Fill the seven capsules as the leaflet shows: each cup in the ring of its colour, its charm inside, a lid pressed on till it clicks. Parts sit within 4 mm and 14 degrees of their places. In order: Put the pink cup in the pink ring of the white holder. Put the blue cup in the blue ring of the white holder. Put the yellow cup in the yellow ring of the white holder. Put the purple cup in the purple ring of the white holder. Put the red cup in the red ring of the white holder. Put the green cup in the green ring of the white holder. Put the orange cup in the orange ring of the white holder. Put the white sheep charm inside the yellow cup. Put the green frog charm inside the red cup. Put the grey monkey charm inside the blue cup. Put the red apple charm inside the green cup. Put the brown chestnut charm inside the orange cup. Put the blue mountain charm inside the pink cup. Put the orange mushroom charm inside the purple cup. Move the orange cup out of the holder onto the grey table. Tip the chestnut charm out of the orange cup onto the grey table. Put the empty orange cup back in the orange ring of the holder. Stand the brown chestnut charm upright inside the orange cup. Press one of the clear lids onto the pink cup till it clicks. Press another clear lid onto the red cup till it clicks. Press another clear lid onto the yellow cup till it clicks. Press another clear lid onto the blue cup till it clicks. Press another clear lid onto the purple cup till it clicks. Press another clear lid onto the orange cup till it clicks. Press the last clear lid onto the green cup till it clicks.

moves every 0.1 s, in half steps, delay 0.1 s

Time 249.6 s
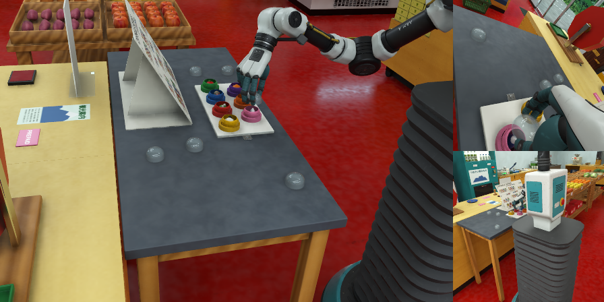C533 R529639539500600500448500415037t515520624i524572625m505573625r490541557l478542552e614615572

hold
hold
hold
R504518498502500500500
R506536496
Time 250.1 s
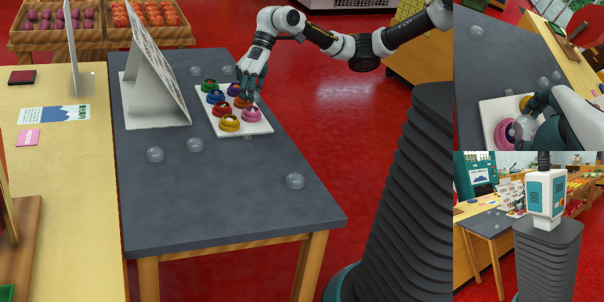C533 R529640540500600500448500415037t515520624i524572625m505573625r489542556l478542551e615615572

R506538496
R504524496
R504514498
R504508498
R502508500
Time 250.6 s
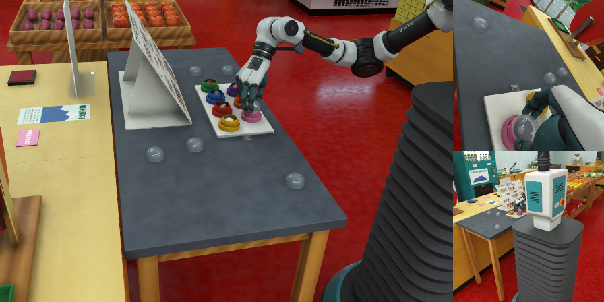C533 R530648540500600500448500415037t515520624i524572625m505573625r489542556l478542551e617618571

R502514498
R502522498
R502528500
R502528500
R502520500
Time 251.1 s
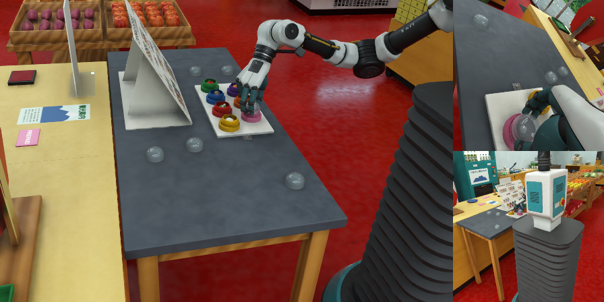C533 R530650540499600500448500415039t515519624i524572625m505574625r489542556l478542551e617618570

R502508500
R502494500
R502482498
R502474498
R502476496
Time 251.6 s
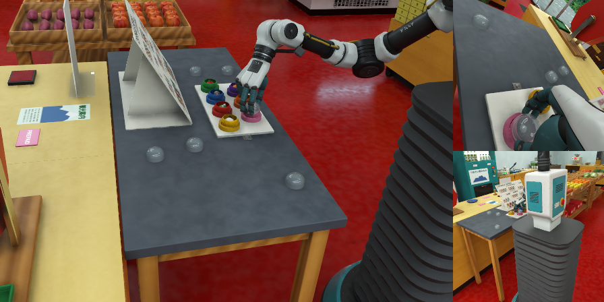C533 R530648540500600500448500415041t515518624i524573625m505575625r489542556l478542551e617617571

hold
hold
hold
hold
R500500500
R500504500
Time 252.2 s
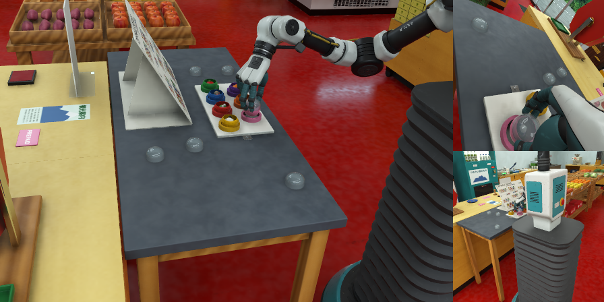C533 R530646540500600500448500415041t515518624i524573625m505575625r489542556l478542551e616617571

R500508500
R502510500
R502506498
R502502498t503533490i498484496m501483494r500501500
Rt501512498i499494499m500494499
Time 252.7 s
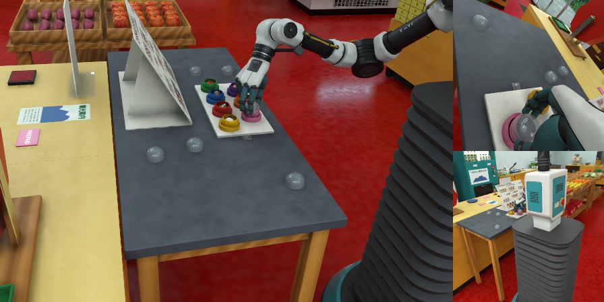C533 R529649540500600500448500415041t515518624i524573625m505575625r489542556l478542551e617618570

R502500498t500499500i500501500m500501500r500499500
R502498498t500497500i500503500m499503500r500499500
Rt500496500i500505500m500505500
Rt500492500i499510500m501510500r500499504l501499504
Rt500494500i499507500m501506500l500499503
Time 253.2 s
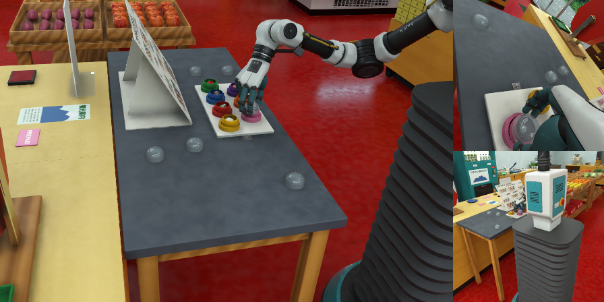C533 R529649540500600500448500415050t515514624i525577625m505580625r490542556l478541551e617618570

Rt500498500i499503500m501501500r500499507l501498505
R502484498500504500500t500501500l500499503
R502464498500512500500t500502500r500500504l500500503
R494446492500522500500t500498500i500503500m501502500l500500503
R482438480500530500500t500498500r500500502l501500502
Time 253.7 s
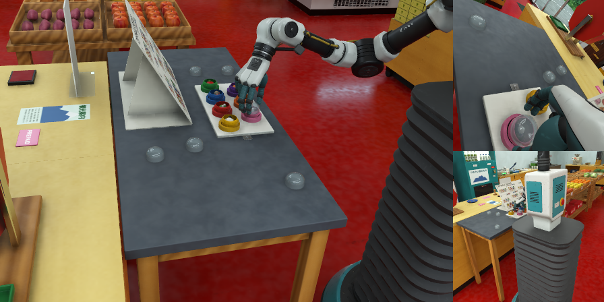C533 R529645540500600500443500418057t515510624i523583625m506583626r490540564l478540557e616617571

R465450459500536500500i500502500
R447474441500538500500m500501500l501500501
R433490429500538500500
R425494423500536500500
R427498423502536500500
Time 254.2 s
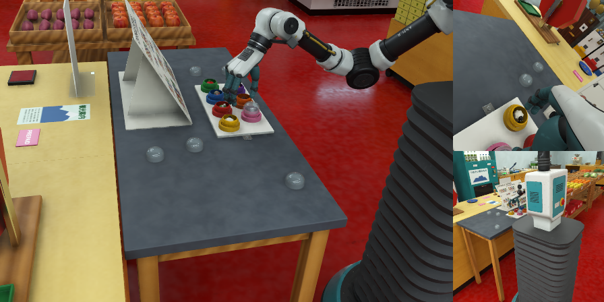C533 R517637527501600499420500439062t515508624i523585625m506585626r490540566l479539559e605621546

R427502421502536502500
R431508423502534502500
R433514429502534502500
R437522435502534502500
R443526439502534502500
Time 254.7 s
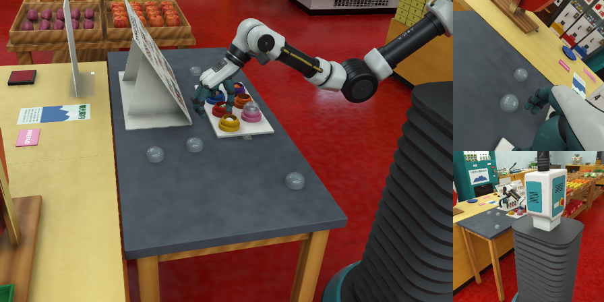C533 R498640509501600499406501467062t515508624i523585625m506585626r490540566l479539559e595614519

R453524447502528502500
R467518460502522502500
R480512476500512502500
R494506490500506502500
hold
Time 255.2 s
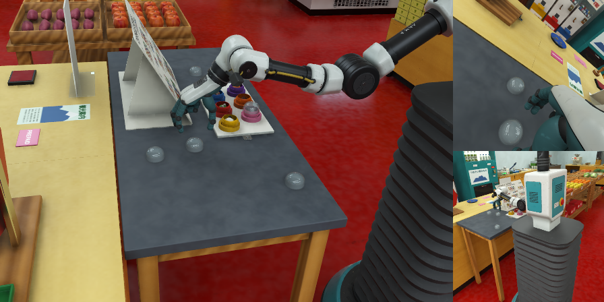C533 R488645499501600500401501485062t515508624i523585625m506585626r490540566l479539559e591608510

hold
hold
R502514498
R502534498
R504546500
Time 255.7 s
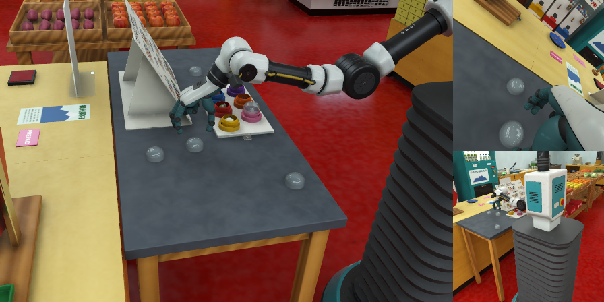C533 R488646499500600500401500486062t515508624i523585625m506585626r490540566l479539559e591608510

R504540500502498500500
R504532500
R502522498t500505500i500494500m500495500
R502512498
R502504498t500505500i500495500m500495500
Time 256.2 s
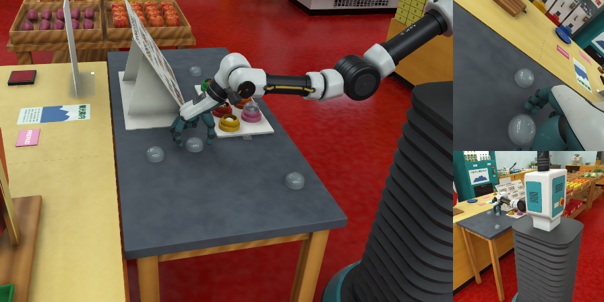C533 R488657499501600501401501485057t515511624i523582625m506583626r490540566l479539559e591609510

Rt500504500i500495500m500495500
Rt500504500i500495500m500495500
Rt500504500i500495500m500495500
Rt500499500i500501500m500494500
Rt500502500i500499500m500498500
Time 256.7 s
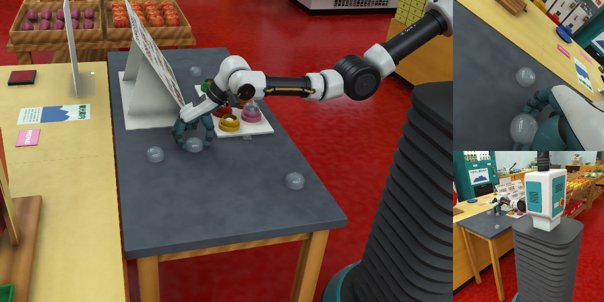C533 R488657499500600501401500485047t515515625i524576625m506576626r490540566l479539559e591609510

R504484500t501516498i499493499m500494498r500500499l500500499
R504458502t503532492i499485497m499488495r500500497l500500497
R512436520t504544485i498479495m499480492
R523430552t504541485r500500497l501500497
R537440583498500500500t503541485i498476494m500477492r500500497l501501498
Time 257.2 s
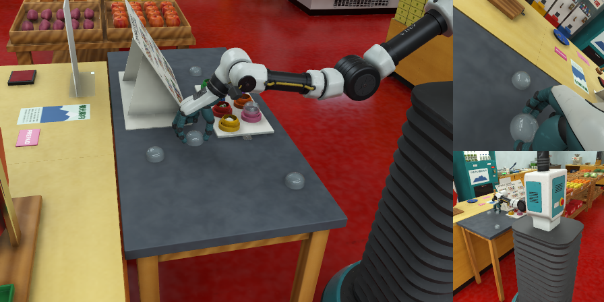C533 R490649501500600501401500485039t516520624i524574625m506574625r490540563l479540557e593611513

R543452601l501501498
R545466607r500500497l500500498
R544476609500500500500
R545484607t504542484i497480494m499480493r500501497l500500498
R545492603
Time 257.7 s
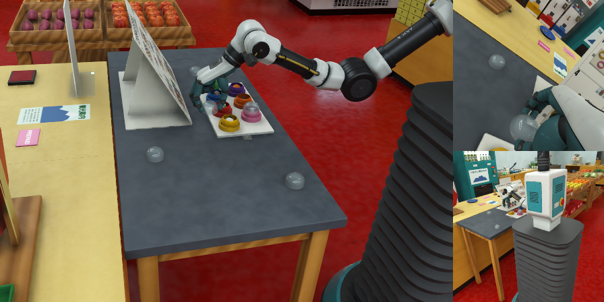C533 R500640527499600500401499485038t515520624i525572625m507572625r490540559l479540553e600619535

R539494589
R529496564r500501498l500501499
R517496538
R510498514
R504496502i497479494r500502499l500501499
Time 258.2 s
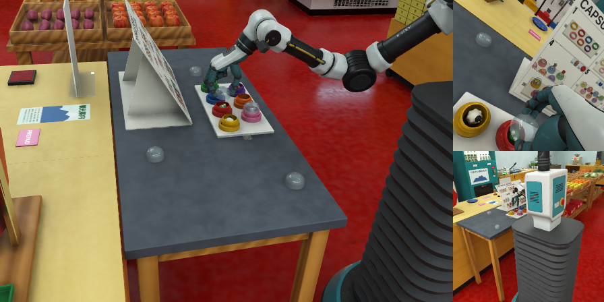C533 R507640545499600500401499485038t514520624i524572625m507573625r490542556l478541551e605620551

hold
hold
R502518500
R502534500
R502536498
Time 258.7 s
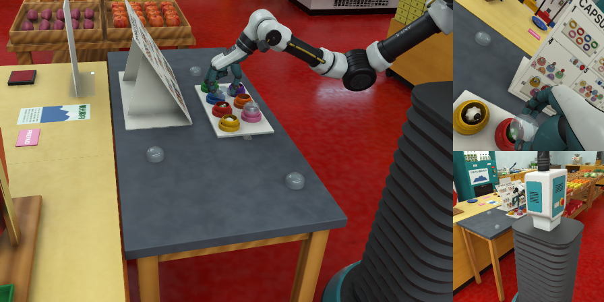C533 R507642545500600500401500485038t514520624i524572625m507573625r490543555l478542551e606621551

R500522498500502500500
R500512498
R502508500
R502508500t506542483
R502514500
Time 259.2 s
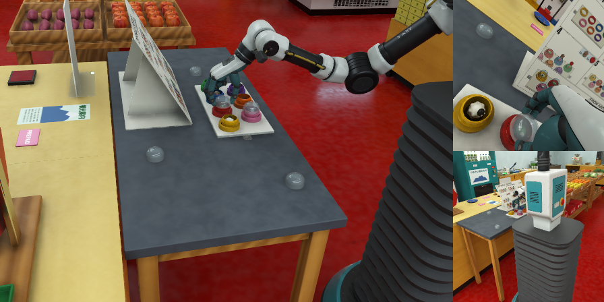C533 R507648545500600500401500486040t514519624i524573626m506574625r490543555l478542551e607622550

R502518498
R504522498
R504524498
R504520498
R504508498
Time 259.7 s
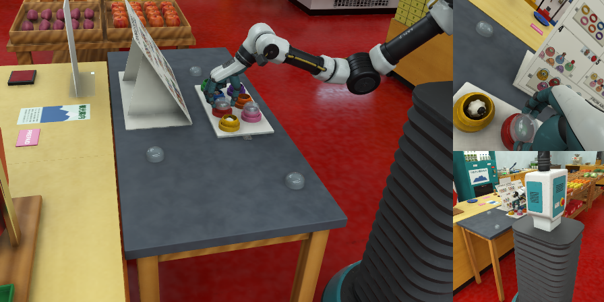C533 R506649545499600500401498486041t515517624i524573625m506573625r490543555l478542551e607622550

R504494498
R504484498
R504474498
R504476498
Rt503545484m499478492
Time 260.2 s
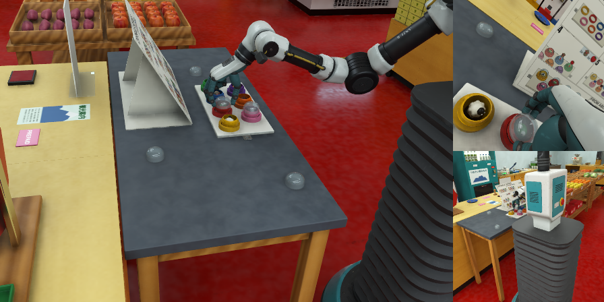C533 R507646545500600500401500486042t516517624i525573626m506574625r490543555l478542551e607622550

R502494498
hold
hold
hold
hold
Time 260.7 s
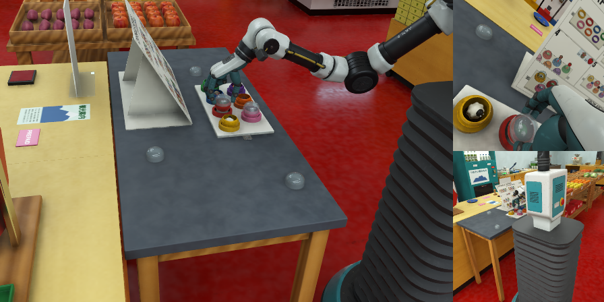C533 R507646545500600500401500486042t515517624i524573626m505573625r490543555l478542551e606621550

R502496498500470500500
R502496498500442500500
R502494502500428502500
R502494500500426502500
R502496500500426500500
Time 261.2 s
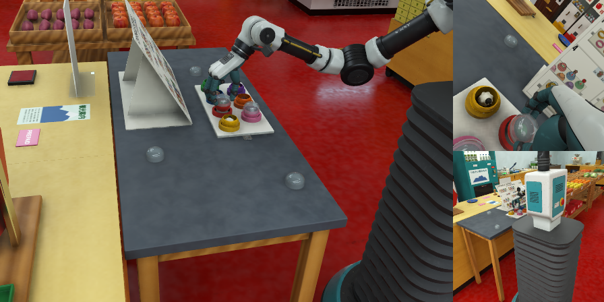C533 R507646545500600500417500444042t515517624i524573626m505573625r490543555l478542551e603616556

R502494498500432500500
R502498496500456500500
R504504496500482500500
R504508498
R504508500
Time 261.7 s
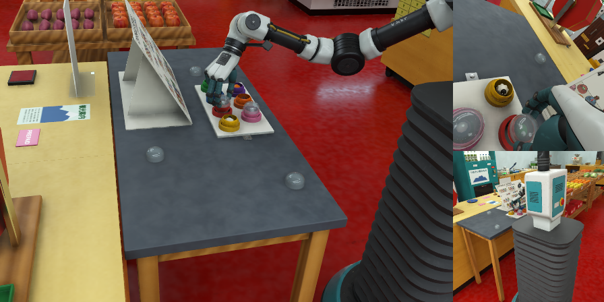C533 R507647545500600500439500421042t515517624i524573626m505573625r490543555l478542551e597610556

R502506498
R502504498t502535490i498483496m500483494
R502500498t500512498i499494499m500494498
Rt500499500i500501500m500501500
Rt500497500i500503500m500503500
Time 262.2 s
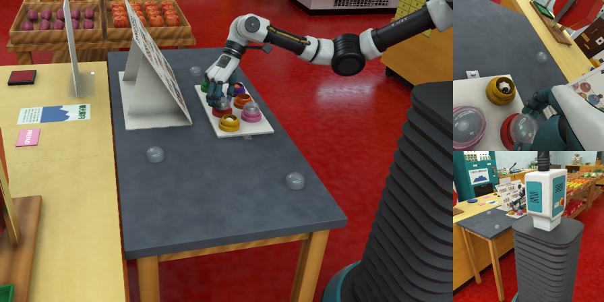C533 R507649545500600500439500421044t515515624i524574626m505574626r490543555l478542551e597610555

Rt500496500i500505500m500505500
Rt500493500i499510500m500510500r500498504l500498504
Rt500496500i499507500m501507500l500499503
Rt500499500i500503500m501503500r500498507l501498506
R502484498t500502500r500500504l501500503
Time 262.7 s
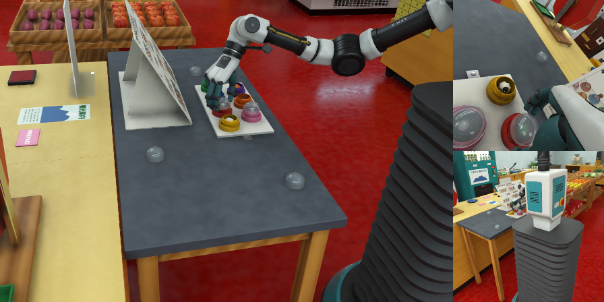C533 R507649545500600500439500421060t515509624i524583626m506584626r490541560l478540554e597611555

R502462498500504500500i500499500m500499500r500500502l500500503
R498442486500510502500t500499500i500502500m500502500r500500502l500500502
R493438462500514502500t500498500
R485450432500516500500
R477472408500516500500r500500502l500500501
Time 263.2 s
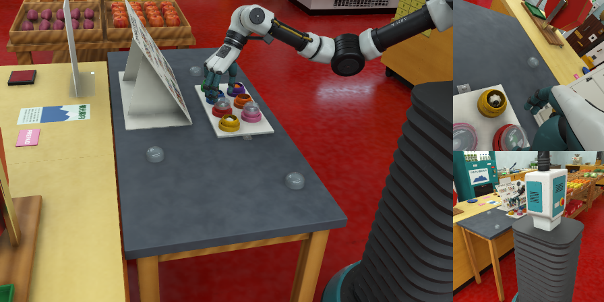C533 R505638538500600500432500426061t515509624i524585626m506585626r490541564l478540558e595611552

R473490396500516500500
R471500394500514500500
R473502398500514500500r500499501l501499501
R475506404500516500500
R481508418500514502500
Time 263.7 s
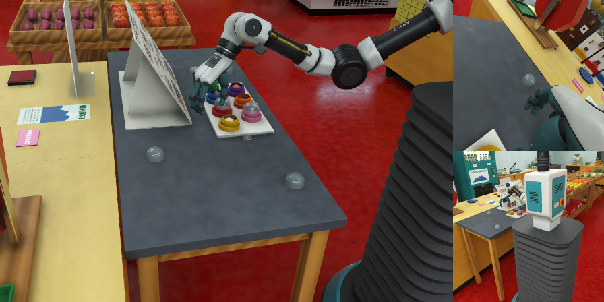C533 R497638512501600499423500436062t515508624i524585626m506585626r490540566l479539560e591611529

R485506438500510502500
R493504464
R498500484
R502498496
hold
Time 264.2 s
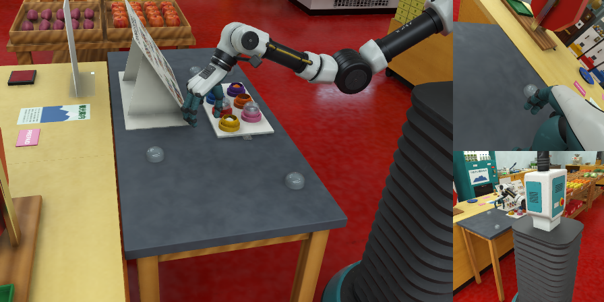C533 R495640504500600499420500440062t515508624i524585626m506585626r490540566l479539560e590609522

hold
hold
B506493507
B516483519
R496500502500502500500 B527472532
B534464541
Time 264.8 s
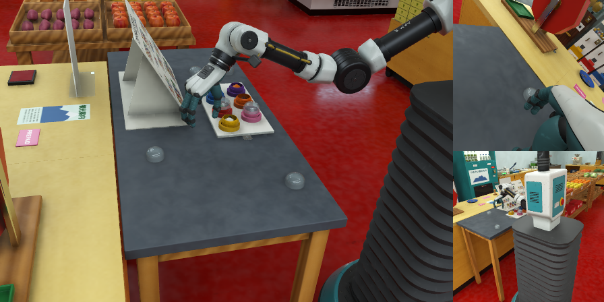C533 R491639500499600500423499437062t515508624i524585626m506585626r490540566l479539560e581609522

B539459546
R496500502 B537461544
B532466538
B523475528
B512487515
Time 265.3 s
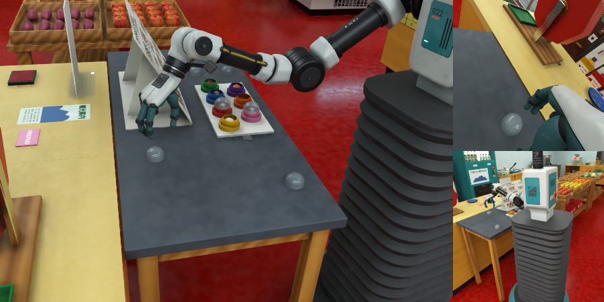C533 R464641487500600499432500426062t515508624i524585626m506585626r490540566l479539560e555610521

hold
hold
hold
hold
hold
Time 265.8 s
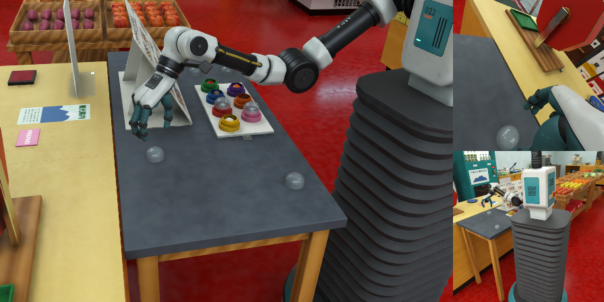C533 R465639484499600499434499425062t515508624i524585626m506585626r490540566l479539560e553610521

hold
hold
hold
hold
hold
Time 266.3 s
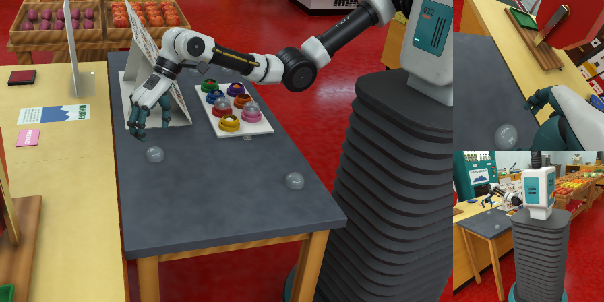C533 R464640484500600499433499425062t515508624i524585626m506585626r490540566l479539560e553610521

R502522500
R504548500
R506566502
R506564500502500500500
R504552500
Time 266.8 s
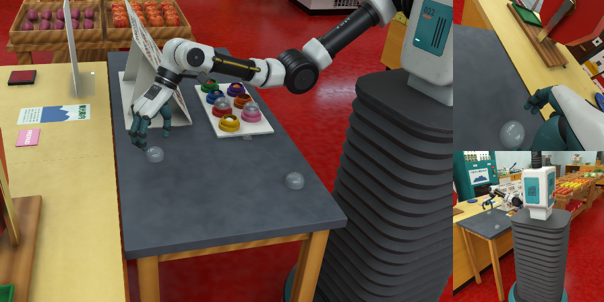C533 R464650485500600500433500425062t515508624i524585626m506585626r490540566l479539560e555612522

R504534498t500505500i500496500m500495500
R502518500
Rt500505500i500496500m500495500
R502498500t500504500i500495500m500495500
Rt500504500i500495500m500495500
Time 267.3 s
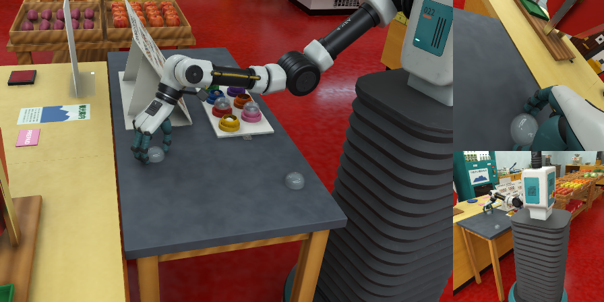C533 R464657485500600500434500425052t515513624i524581626m506580626r490540566l479539560e556613521

Rt500504500i500494500m500495500
Rt500499500i500494500m500499500
Ri500494500
R504484500500498500500t500507499i499497499m500496499r500500499
R506458502500494500500t502524496i499492498m500489497r500500497l500500498
